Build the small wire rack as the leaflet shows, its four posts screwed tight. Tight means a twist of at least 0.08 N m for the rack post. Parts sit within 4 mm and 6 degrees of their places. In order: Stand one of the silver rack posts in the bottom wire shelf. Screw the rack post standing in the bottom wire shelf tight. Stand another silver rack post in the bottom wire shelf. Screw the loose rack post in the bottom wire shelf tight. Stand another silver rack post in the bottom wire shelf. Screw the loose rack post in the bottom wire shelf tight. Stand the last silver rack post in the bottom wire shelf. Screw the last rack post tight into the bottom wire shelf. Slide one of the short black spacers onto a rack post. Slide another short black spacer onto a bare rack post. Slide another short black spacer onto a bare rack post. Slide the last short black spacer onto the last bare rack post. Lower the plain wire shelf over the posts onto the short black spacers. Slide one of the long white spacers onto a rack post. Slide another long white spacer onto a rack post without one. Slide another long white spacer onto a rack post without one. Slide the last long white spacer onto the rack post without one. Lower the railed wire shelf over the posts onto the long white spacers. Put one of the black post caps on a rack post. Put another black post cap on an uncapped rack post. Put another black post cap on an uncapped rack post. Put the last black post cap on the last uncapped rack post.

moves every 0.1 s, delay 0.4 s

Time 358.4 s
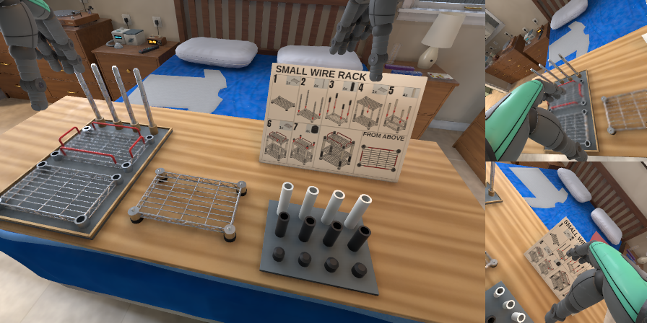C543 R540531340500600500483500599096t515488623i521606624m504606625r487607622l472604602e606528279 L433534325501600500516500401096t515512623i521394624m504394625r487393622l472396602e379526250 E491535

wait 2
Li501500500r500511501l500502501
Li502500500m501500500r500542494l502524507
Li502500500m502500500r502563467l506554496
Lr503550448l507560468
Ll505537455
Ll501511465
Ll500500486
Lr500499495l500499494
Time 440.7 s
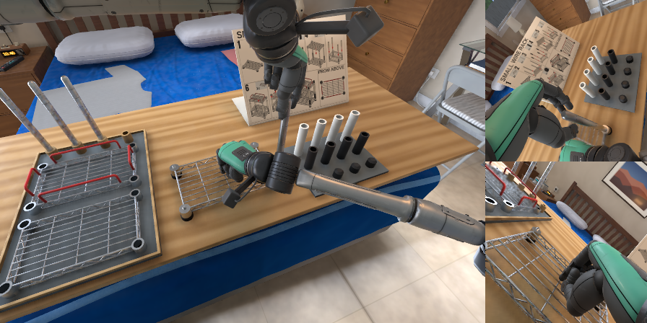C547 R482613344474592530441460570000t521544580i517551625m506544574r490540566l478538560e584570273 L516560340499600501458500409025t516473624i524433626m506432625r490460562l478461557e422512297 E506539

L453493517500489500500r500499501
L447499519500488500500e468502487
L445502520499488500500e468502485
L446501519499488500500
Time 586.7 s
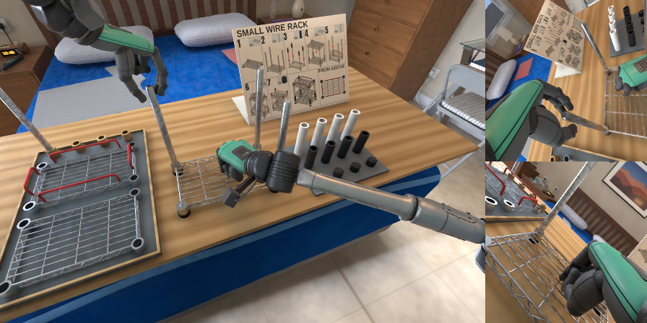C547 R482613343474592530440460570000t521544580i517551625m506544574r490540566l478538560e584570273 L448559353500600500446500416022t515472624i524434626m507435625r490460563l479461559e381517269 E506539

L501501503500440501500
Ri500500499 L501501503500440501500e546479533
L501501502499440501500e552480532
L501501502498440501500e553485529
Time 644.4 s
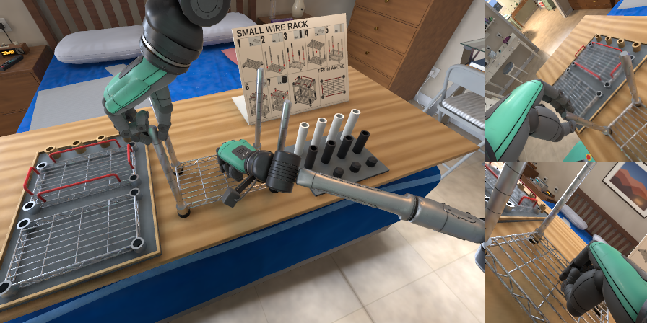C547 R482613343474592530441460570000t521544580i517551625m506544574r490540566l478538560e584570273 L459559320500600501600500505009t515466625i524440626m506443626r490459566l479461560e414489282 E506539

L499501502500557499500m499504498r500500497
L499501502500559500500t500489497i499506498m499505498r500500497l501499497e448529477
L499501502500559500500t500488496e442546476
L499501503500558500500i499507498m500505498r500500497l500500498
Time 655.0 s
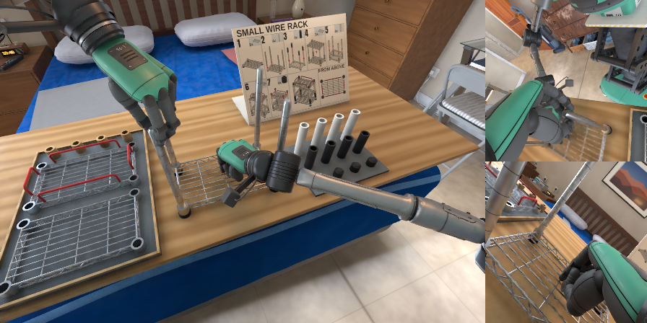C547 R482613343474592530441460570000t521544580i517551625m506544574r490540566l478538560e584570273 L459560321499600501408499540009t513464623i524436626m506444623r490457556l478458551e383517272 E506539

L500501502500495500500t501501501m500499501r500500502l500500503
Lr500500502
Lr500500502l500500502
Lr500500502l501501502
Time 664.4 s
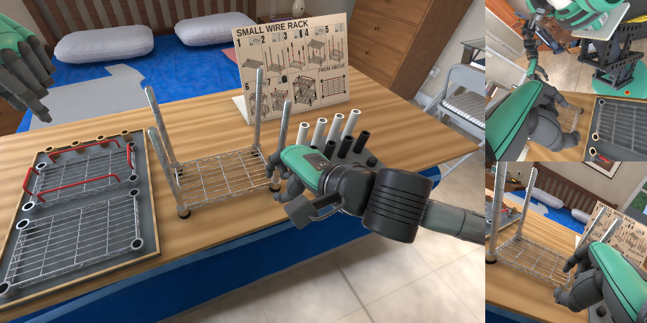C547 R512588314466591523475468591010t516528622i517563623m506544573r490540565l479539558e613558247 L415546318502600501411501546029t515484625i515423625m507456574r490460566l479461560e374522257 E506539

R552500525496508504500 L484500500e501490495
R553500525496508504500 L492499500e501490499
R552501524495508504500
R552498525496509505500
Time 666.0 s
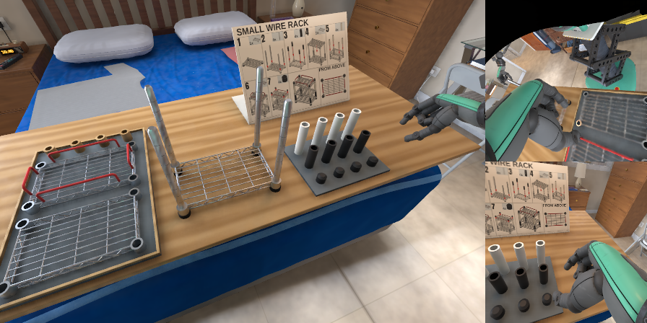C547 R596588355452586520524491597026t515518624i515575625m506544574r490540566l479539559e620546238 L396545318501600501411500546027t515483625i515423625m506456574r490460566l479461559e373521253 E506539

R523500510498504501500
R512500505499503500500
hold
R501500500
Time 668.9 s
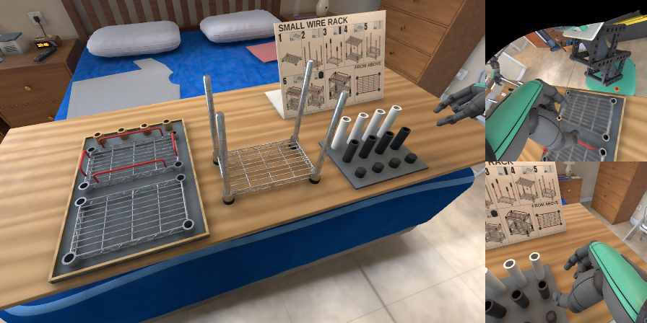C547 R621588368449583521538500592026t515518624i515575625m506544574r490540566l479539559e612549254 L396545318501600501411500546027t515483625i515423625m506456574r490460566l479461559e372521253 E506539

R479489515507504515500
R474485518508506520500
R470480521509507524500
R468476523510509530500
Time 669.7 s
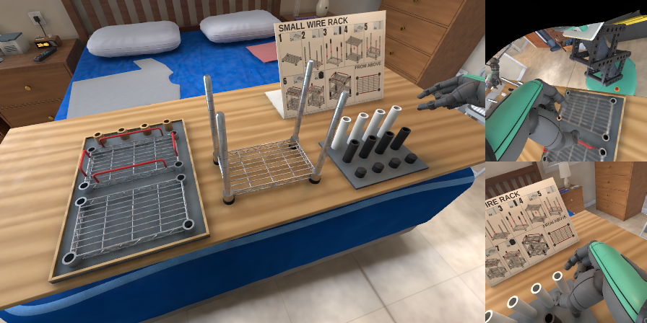C547 R609581376430562535546501589026t515518624i515575625m506544574r490540566l479539559e610552256 L396545318501600501411500546027t515483625i515423625m506456574r490460566l479461559e373521253 E506539

R497473517505516556500
R507482514502517561500e487521501
R516494510500517565500e487521500
R524510506497517568500
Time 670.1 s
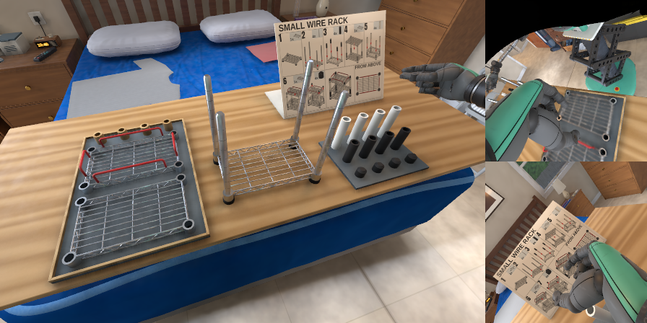C547 R598566386416512554555519581026t515518624i515575625m506544574r490540566l479539559e607557258 L396545318501600501411500546027t515483625i515423625m506456574r490460566l479461559e373521253 E506539

R527529502494517572500
R525547497491517574500
R519565492488517576500e482527494
R518568487488518577500e484522495
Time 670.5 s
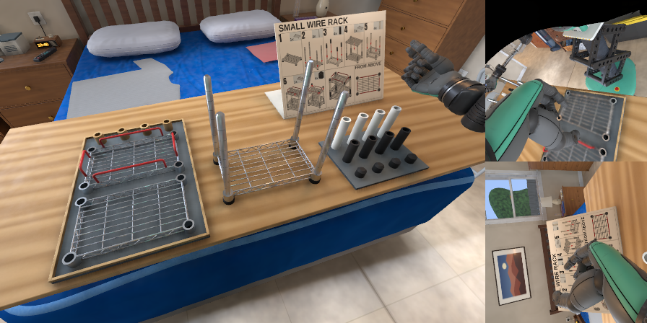C547 R601556393449450570540558571026t515518624i515575625m506544574r490540566l479539559e602566258 L396545318501600501411500546027t515483625i515423625m506456574r490460566l479461559e373521253 E506539

R525554485491520577500e491511498
R530537483494523575500e498501501
R527528482496525572500e502496503
R521522482497525566500e503494504
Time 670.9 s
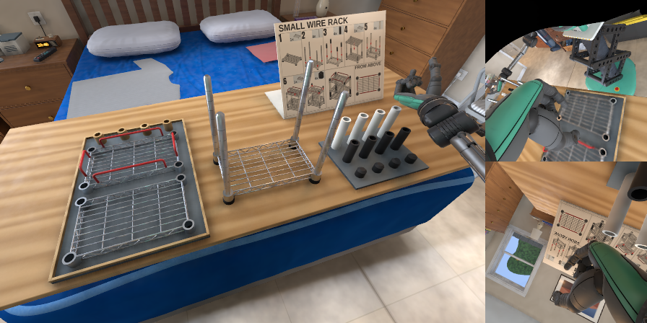C547 R614574392528447580480578559026t515518624i515575625m506544574r490540566l479539559e596576256 L396545318501600501411500546027t515483625i515423625m506456574r490460566l479461559e373521253 E506539

R518514483498526560500e504492505
R513510484498526556500e504491505
R507506484498525554500e504491505
R501502485498524551500e504491504
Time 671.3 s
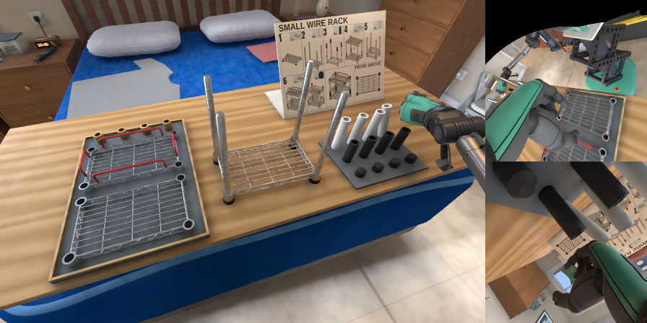C547 R626595385575515565434534567026t515518624i515575625m506544574r490540566l479539559e594579256 L396545318501600501411500546027t515483625i515423625m506456574r490460566l479461559e373521253 E506539

R497498487497523548500e504491504
R495495489496522545500e504491505
R493493490496521543500e503493504
R492490491496519539500e503494503
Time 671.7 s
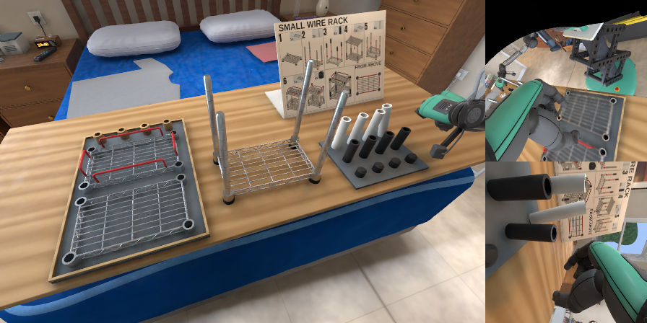C547 R630602377556574539454488588026t515518624i515575625m506544574r490540566l479539559e595575258 L396545318501600501411500546027t515483625i515423625m506456574r490460566l479461559e373521253 E506539

R492488492496517535500e502494502
R493487493496514531500e502494502
R493487494496512528500e502494502
R494489495496510524500e502496502
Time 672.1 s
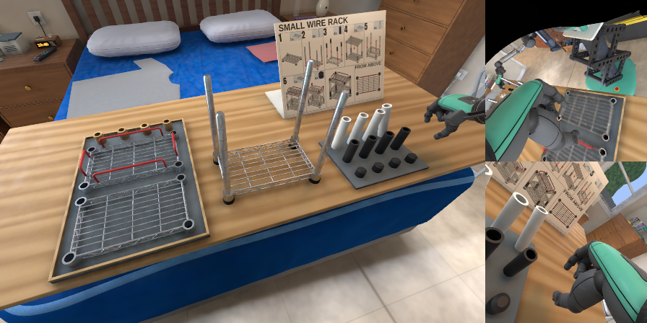C547 R627601372508597524496476597026t515518624i515575625m506544574r490540566l479539559e597572259 L396545318501600501411500546027t515483625i515423625m506456574r490460566l479461559e373521253 E506539

R495490496497509520500e502496501
R496492497497507515500e501497501
R497493498498505511500
R499496498498502507500
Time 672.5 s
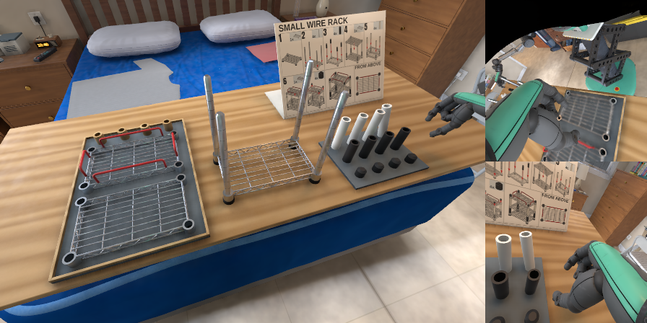C547 R622597369469593521526487596026t515518624i515575625m506544574r490540566l479539559e598570260 L396545318501600501411500546027t515483625i515423625m506456574r490460566l479461559e373521254 E506539

R499498499499501503500
hold
R500500500
hold
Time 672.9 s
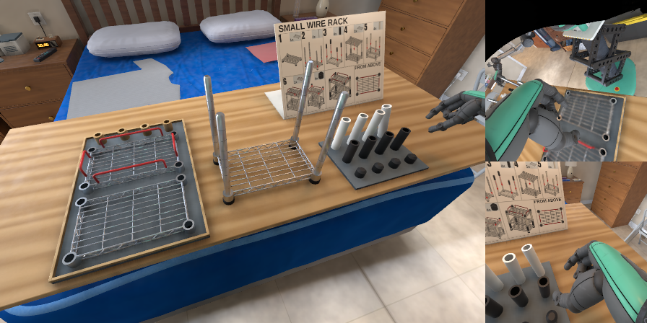C547 R619593368450584521537498593026t515518624i515575625m506544574r490540566l479539559e598569261 L396546318501600501411500546027t515483625i515423625m506456574r490460566l479461559e373521254 E506539

hold
R500507500
R500517500
R500528499
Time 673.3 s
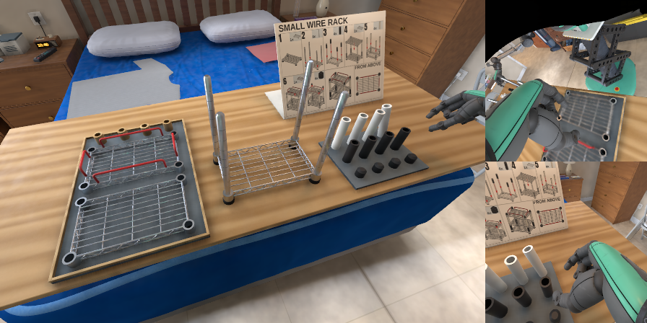C547 R619592367448583521538500592026t515518624i515575625m506544574r490540566l479539559e598569261 L396545318501600501411500546027t515483625i515423625m506456574r490460566l479461559e373521254 E506539

R500535499
R500534500
R500527500
R500515500
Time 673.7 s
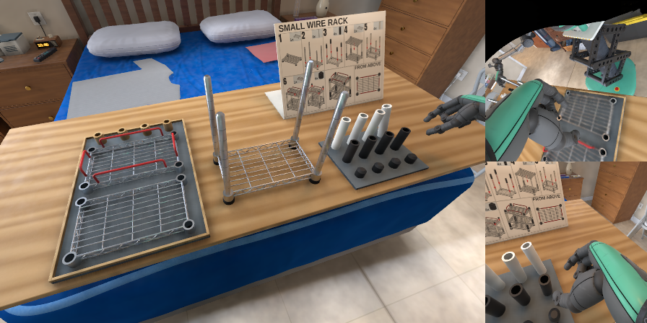C547 R619597368448583521538500592026t515518624i515575625m506544574r490540566l479539559e598569261 L396545318501600501411500546027t515483625i515423625m506456574r490460566l479461559e373521254 E506539

hold
hold
hold
R495502503t500502500i500499500
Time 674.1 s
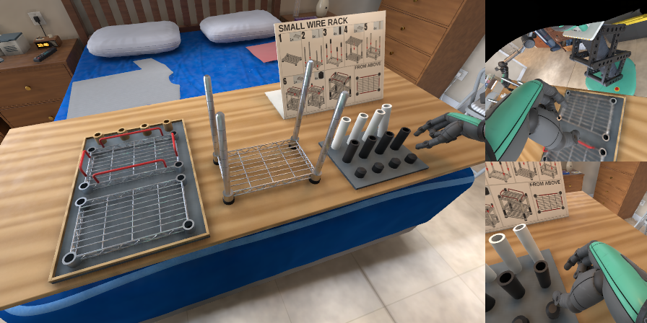C547 R619609367448583521538500592026t515518624i515575625m506544574r490540566l479539559e596572261 L396545318501600501411500546027t515483625i515423625m506456574r490460566l479461559e373521253 E506539

R489505506t500504500i500497500
R483507509t500508499i501493499m500500497r500500497l500500498
R482507510t500502500i500499500m500500499r499500500l500499500
R483506509501499500500t500498500m500500501r500500501l500500501
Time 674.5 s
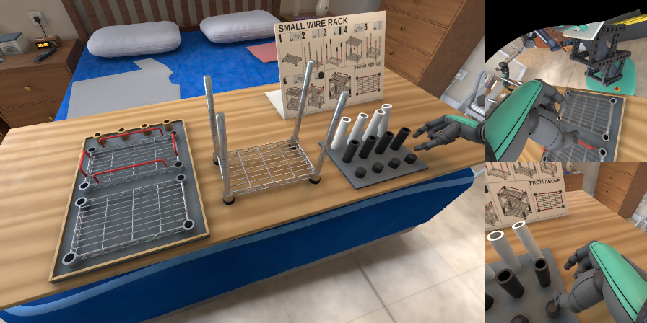C547 R619610368448583521538500592026t515518624i515575625m506544574r490540566l479539559e596572261 L396545318501600501411500546027t515483625i515423625m506456574r490460566l479461559e373521254 E506539

R487504506
R492502503
R497500501
hold
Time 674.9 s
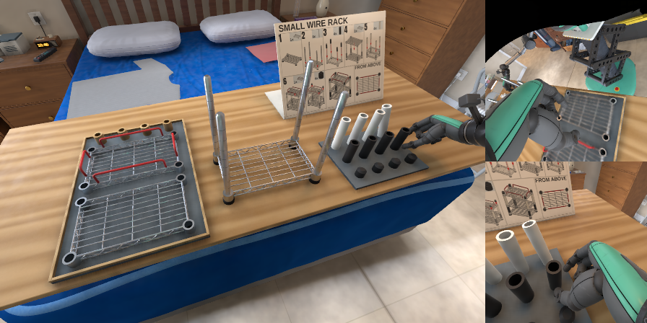C547 R613613371448583521538500592019t515523624i515572625m506544573r490540565l478539559e593573263 L396545318501600501411500546027t515483625i515423625m506456574r490460566l479461559e373521253 E506539

Rt500503500i500498500
Rt500505500i500496500
Ri500496500
Rt500504500i500496500
Rt500504500i500496500
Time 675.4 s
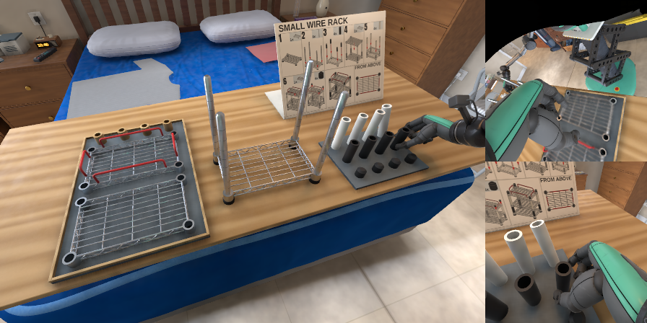C547 R610613372448583521537500593023t515520624i515573625m506544574r490540566l478539560e591574263 L396545318501600501411500546027t515483625i515423625m506456574r490460566l479461559e373521254 E506539

Ri500496500
Rt500504500i500495500
Rt500499500i500495500
Ri500495500
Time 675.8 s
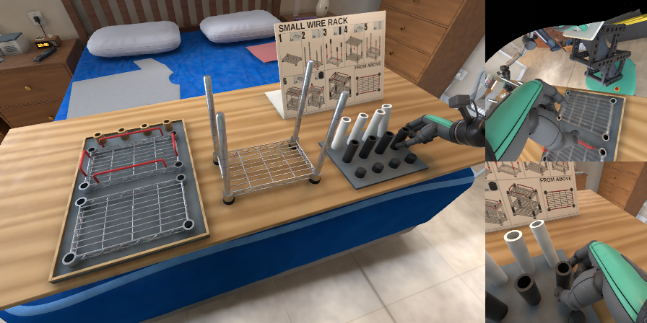C547 R610613372448583521537500593015t515526624i515569625m506544574r490540566l478539560e591574263 L396545318501600501411500546027t515483625i515423625m506456574r490460566l479461559e373521253 E506539

Rt500504499i500498499
Rt501510498i501495498m500500497r500500497l501500498
hold
Rm500500497r500500497l501500497
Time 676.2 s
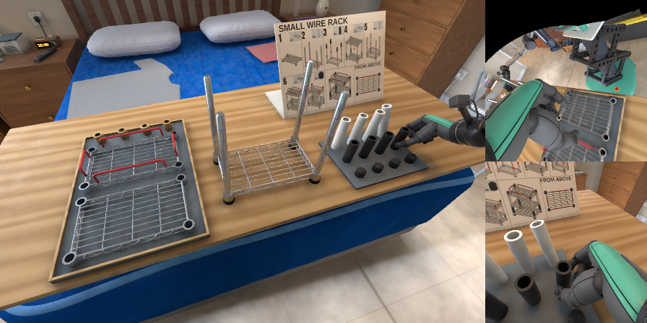C547 R610613372448583521537499593012t515527625i515564626m506544574r490540566l478539560e591574263 L396545318501600501411500546027t515483625i515423625m506456574r490460566l479461559e373521254 E506539

Rm500500497r500500497
Ri500494498m500500497r500500497l500500498
Rm500500497r500500497l500500498
hold
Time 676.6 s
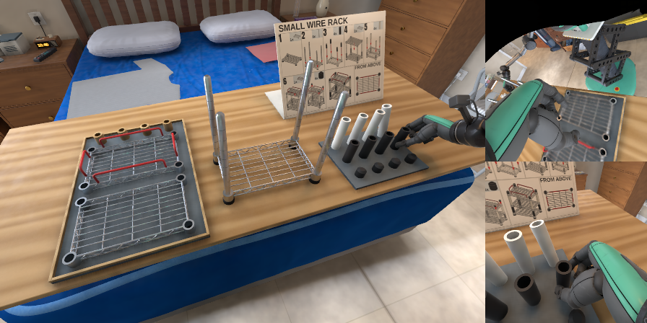C547 R610613372448583521537500593010t515528624i516564625m506544572r490540564l479539558e591574263 L396545318501600501411500546027t515483625i515423625m506456574r490460566l479461559e373521254 E506539

R500498500i501494499m500500497r500501498l500501498
R500489500
R499478500
R493464501500497500500m500501498r499501498l500501498
R485456502500494500500
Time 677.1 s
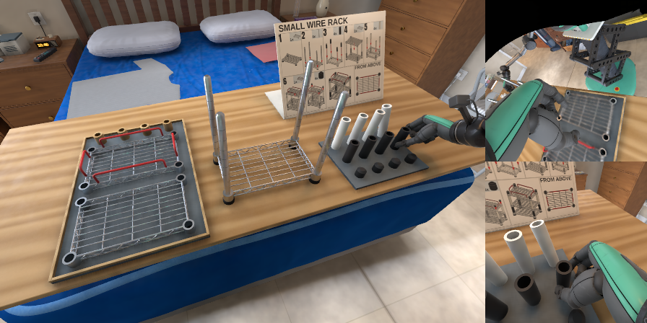C547 R610613372448583521537500593010t515528624i515564625m507544568r490540560l479539555e591574263 L396545318501600501411500546027t515483625i515423625m506456574r490460566l479461559e373521253 E506539

R478449504500491500500
R473449504500489500500
R469449505500488500500
R466451505499488500500
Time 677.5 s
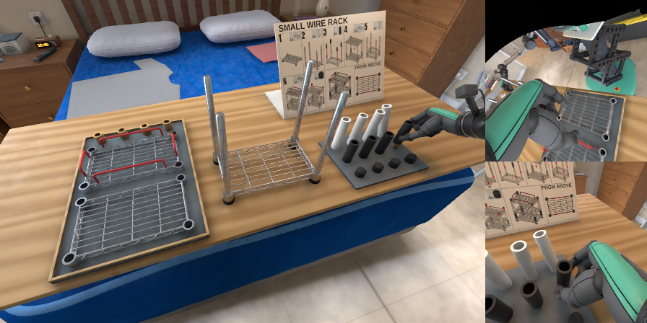C547 R609606372448583521536500593010t515529624i515564625m507544566r490541559l479541553e592573263 L396545318501600501411500546027t515483625i515423625m506456574r490460566l479461559e372521253 E506539

R462454505499488500500
R459457506500488501500
R456461506500488501500
R454463506500488500500
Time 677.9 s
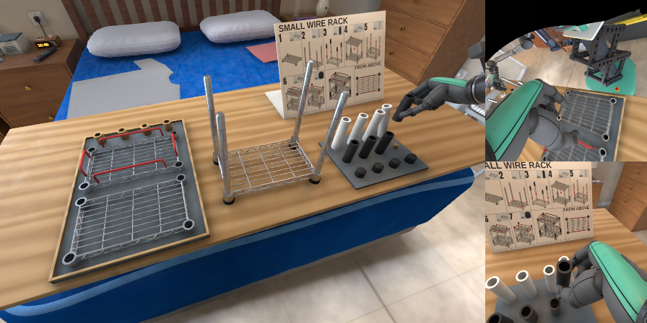C547 R599585374446583513523499597011t515529624i515564625m507545564r490541557l478541552e593568267 L396545318501600501411500546027t515483625i515423625m506456574r490460566l479461559e373521253 E506539

R452466506500488500500
R451466507500488500500
R451466507500489500500
R452466506500489500500
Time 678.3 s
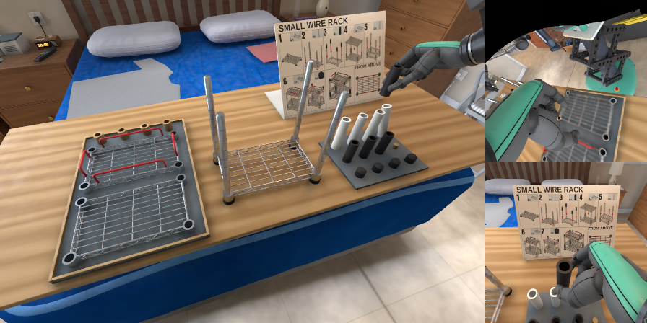C547 R582568376444583504507500600011t515529624i515564625m507545564r490541557l478541552e589560275 L396545318501600501411500546027t515483625i515423625m506456574r490460566l479461559e373521254 E506539

R454469505500489501500
R458472505500490501500
R468478504500493500500
R479484503500495500500
